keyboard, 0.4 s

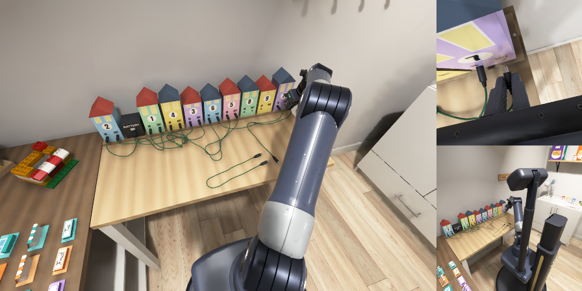R 336 546 742, -12 91 40, 96 1 28, 11. Base. Head -16 48. Camera 601, 0 74 67, 100 0 0

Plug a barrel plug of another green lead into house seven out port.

> a1 f4 w1 x11
